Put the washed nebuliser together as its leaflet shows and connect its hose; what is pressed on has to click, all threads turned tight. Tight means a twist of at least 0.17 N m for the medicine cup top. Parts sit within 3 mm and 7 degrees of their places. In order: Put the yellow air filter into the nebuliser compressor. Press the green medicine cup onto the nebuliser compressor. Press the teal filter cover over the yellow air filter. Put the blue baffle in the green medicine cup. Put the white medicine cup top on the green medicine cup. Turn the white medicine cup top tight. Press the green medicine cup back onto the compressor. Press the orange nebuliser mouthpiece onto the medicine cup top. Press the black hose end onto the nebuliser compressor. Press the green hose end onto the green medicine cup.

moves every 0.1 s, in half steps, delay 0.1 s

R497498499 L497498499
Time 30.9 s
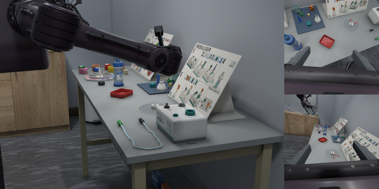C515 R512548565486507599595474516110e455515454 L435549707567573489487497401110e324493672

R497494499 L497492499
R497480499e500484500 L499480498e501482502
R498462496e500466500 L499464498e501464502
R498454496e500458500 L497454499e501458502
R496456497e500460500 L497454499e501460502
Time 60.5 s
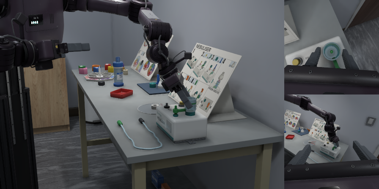C515 R456536509570507571570474433110e333502489 L543593569554584492486500401056e498515647

L468450539498496501500
L457456569499494503500e503476550
L456470590501492502500e505462563
L461482600501492502500e501450569
L464494606501492502500e495452574
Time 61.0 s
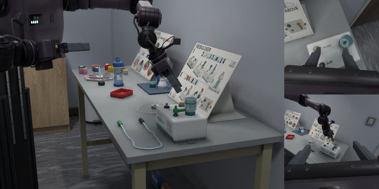C515 R455536509570507571570474433110e333501489 L533583587554584495491500400056e499506662

L467500607501492502500e487472581
L469504608499492503500e475488589
L471506607500492504500
L473506606501492502500
L474510607501492502500
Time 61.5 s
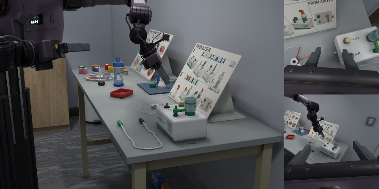C515 R456536509570507571570474433110e333502489 L524584618553585499499499400056e491502687

L474512607501492502500
L476512607501494502500
L477512606500494500500
L477514606500492500500
L478514607501492502500
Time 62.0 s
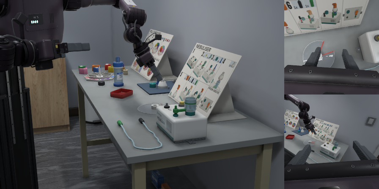C515 R455535509570507571570474433110e333502489 L518588647552586503506500400056e469503713

L479516605499494503500
L479516605498494501500
L479516605500492500500
L482516606500492500500e400482528
L484518605500494500500e406484518
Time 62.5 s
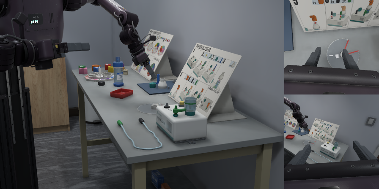C515 R455535509570507571570474433110e333502489 L513592673550586506512500401056e438498726

L484520605500494500500
L485520607500492500500
L485520607500492500500e448482499
L485522604500492500500e454492498
L488524605500494500500
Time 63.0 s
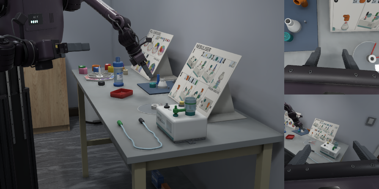C515 R455536509570507571570474433110e333502489 L509599705550586510520500402056e420493727

L491524606500494500500
L493524605500492500500e493500499
L494526604500492500500e500504500
L501528600500492500500e510510502
L506532596500492500500e520520503
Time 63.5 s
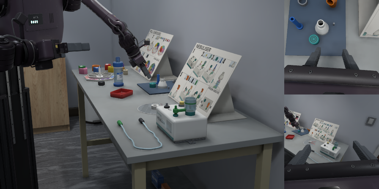C515 R455536509570507571570474433110e333502489 L508605731548587512526500403056e419493727

L513528574502494499500e529522503
L518524549502496499500e530520503
L512512523
hold
L497498499
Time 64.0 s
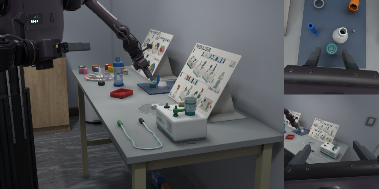C515 R456536510570507571570474433110e333502489 L511611743548586514529500404056e424497728

hold
hold
hold
L499498498
L498500496
hold
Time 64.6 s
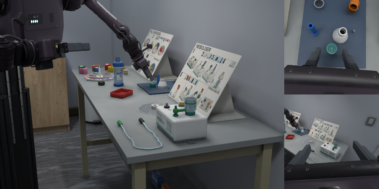C515 R456536510570507571570474433110e333502489 L511611743548586515529500404056e424497728

hold
hold
L508516503
L516534505
L514540506
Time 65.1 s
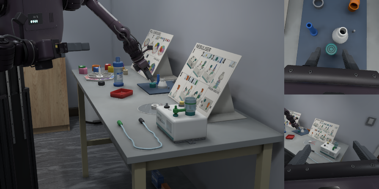C515 R455535509570507571570474433110e333502489 L513615743548586514529500404056e428499728

L506534504
L499518503
hold
L496498500
L497498499500500500471
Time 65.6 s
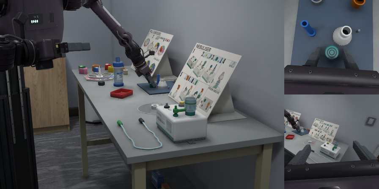C515 R455535510570507571570474433110e333502489 L514620744548586515529500404056e432501727

hold
hold
hold
hold
hold
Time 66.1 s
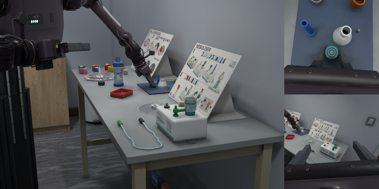C515 R456535510570507571570474433110e333502489 L514620744548586515529500404035e432501727

hold
hold
L499478494
L501458484500502500500
L503454453501508502500e476484501
L509460421499514503500e482488500
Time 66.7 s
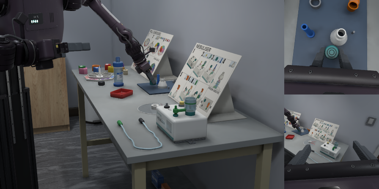C515 R455536510570507571570474433110e333502489 L515612736548587513525500403035e428498728

L514464403499516503500e497488499
L516470398499516503500e506492499
L516474395501514502500e515498499
L516474395500514500500e520502499
L516476395498516501500e526506498
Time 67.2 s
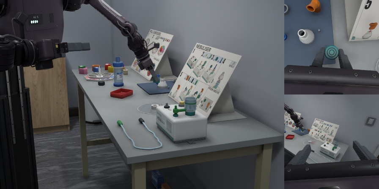C515 R456535509570507571570474433110e333502489 L520605711548587507512501401035e430497727

L516478398498516501500e535510498
L516478395498516501500e543510496
L515480396501516502500e549510491
L516480395500516500500e555512490
L516480395498516501500
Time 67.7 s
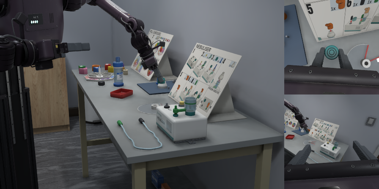C515 R456536509570507571570474433110e333502489 L524600682547588499497501400035e442500726

L515480396498516501500
L515480396500516500500
L515480393500516500500
L514482394500516500500
L515484396499516498500
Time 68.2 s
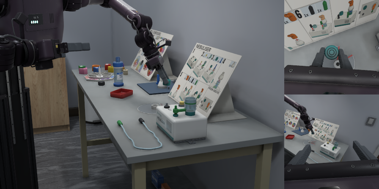C515 R456536509570507571570474433110e333502489 L529595652546588491481500402035e461502718

L515484396499514498500
L515484396500514500500
L516486395499516498500e574502433
L515488396499516498500e570496431
L516486395499516498500
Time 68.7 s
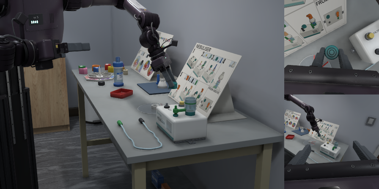C515 R456536509570507571570474433110e333502489 L534591623546588484467500406035e481503702

L515490396499516498500
L515492396499516498500
L514498403498514496500
L511508416498512496500
L506520450499508498500
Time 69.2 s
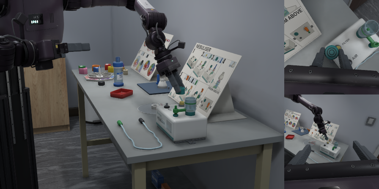C515 R456536509570507571570474433110e333501489 L539591596545587478454500411035e494505682

L501526484
L498518501
hold
hold
hold
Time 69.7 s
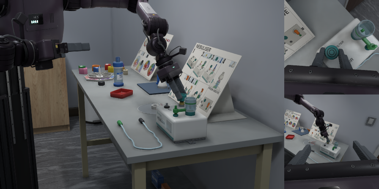C515 R455536509570507571570474433110e333501489 L539595593544586477453500412035e495507679

hold
hold
L500498504
hold
hold
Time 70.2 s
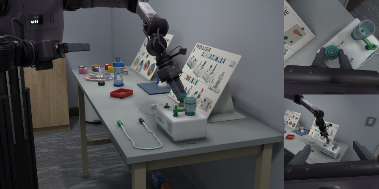C515 R456536509570507571570474433110e333501489 L539595593544587477453500412035e495507679

hold
L499502503
L499506503
L499512503
L498514501
L498516501e504500491
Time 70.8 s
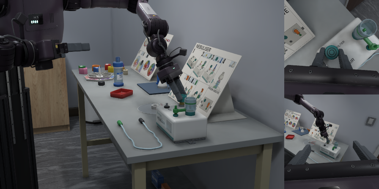C515 R456536509570507571570474433110e333501489 L539597594544587477453500412035e495508679

L496518502
L498516501
L499518503
L499518503
L497520504
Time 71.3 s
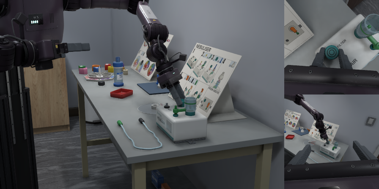C515 R455535509570507571570474433110e333501489 L539601593545586476453500412035e495508678

L497510504
L497502504
L497500504
hold
hold
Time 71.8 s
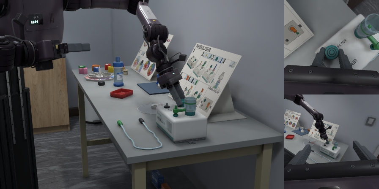C515 R456536509570507571570474433110e333502489 L539601593545586476453500412035e495508678

hold
L497498504501500502515
hold
hold
hold
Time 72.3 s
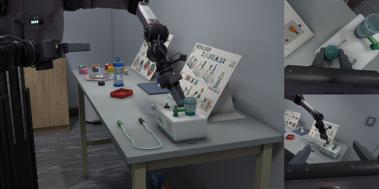C515 R456536509570507571570474433110e333501489 L539601593544586476453499412036e495508678

L498498501
hold
hold
hold
L498476510500498500500
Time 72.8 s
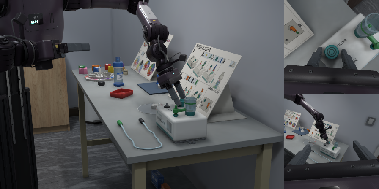C515 R456536509570507571570474433110e333501489 L539601593544587477453500412050e495508678

L497456524500494500500
L494456559502486504500
L491466592501478506500
L488476609500476504500
L488486614500476504483
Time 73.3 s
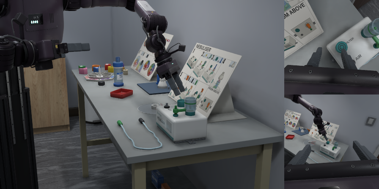C515 R455536509570507571570474433110e333501489 L537591608544588482465499406050e488504692

L487492612501474506500
L487496612503474505500
L489498611502476504500
L487498612501476502500
L485498613503474501500
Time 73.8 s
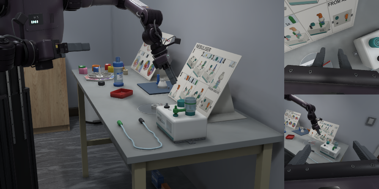C515 R456536509570507571570474433110e333502489 L534590639543590494488499401033e473503710

L485500613504474503500
L487502612501474502500
L487504612501474502500
L487504612503476501500e438500532
L487504612502476499500e436504528
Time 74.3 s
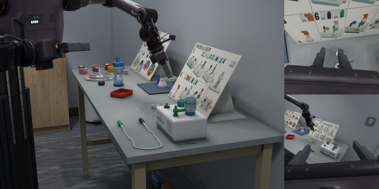C515 R456536509570507571570474433110e333502489 L531590670542591506512500401033e455501722

L487504612502474499500e443500524
L485506613502474499500e447496520
L486506610503474496500e451494514
L485508611504476498500e456496511
L487508612503476496500e459498507
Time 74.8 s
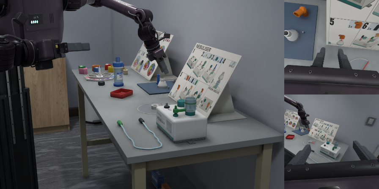C515 R456536510570507571570474433110e333502489 L527592701541590517536502407033e439501726

L487508612503474496500e468498507
L485510611503474496500e473498505
L486508610502476495500e474498502
L486510610502476495500e480502501
L486512610504476494500
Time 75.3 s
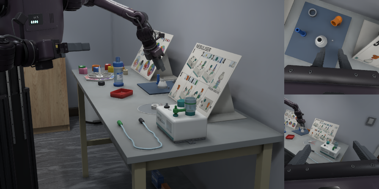C515 R456535510570507571570474433110e333502489 L524595732538588528557502418033e431500727

L485516608504476494500
L485520604504476494500
L489520584504480494500e508508498
L491520558503486496500e508512503
L494512528
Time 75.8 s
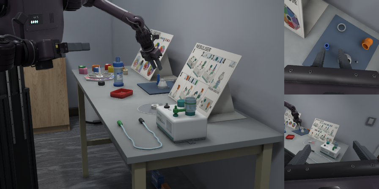C515 R456535510570507571570474433110e333502489 L521601759536585538573500432033e432502727

L496502506
hold
hold
hold
hold
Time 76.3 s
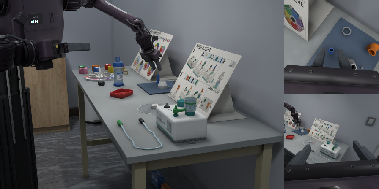C515 R456535510570507571570474433110e333502489 L521602761535585539574500433033e432502727

L496498497
hold
hold
hold
L504518507499498498500
L510536515
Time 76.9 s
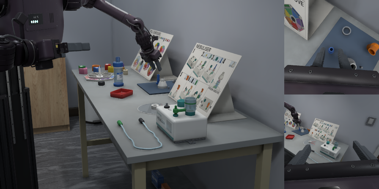C515 R455535509570507571570474433110e333502489 L521603761535585539574500433033e434502727

L513540512
L505534506
L499518503
hold
hold
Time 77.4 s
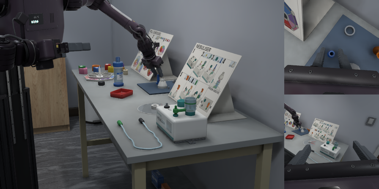C515 R456535510570507571570474433110e333502489 L523611763535585539575500433033e440504726

L497496499502500499477
hold
hold
hold
hold
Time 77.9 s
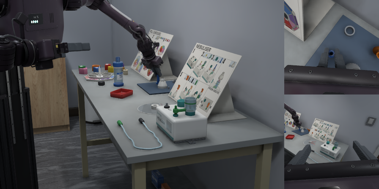C515 R456535510570507571570474433110e333502489 L522611763536585540575500433014e440504726

L497498499
L497498499500500500495
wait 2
L498478496498502501500
L499454489498504501500
L500440464499510503500e464492505
L505436435498518505500
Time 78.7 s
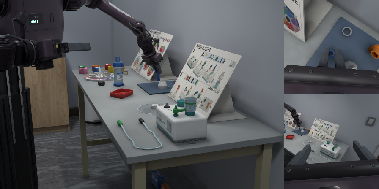C515 R456535510570507571570474433110e333502489 L523603759536585538572500430014e434502727

L509442412498522505500
L510452401496522506500
L510462396496522506500e498498501
L509468394497522504500e503500501
L509472394497522504500e513500498
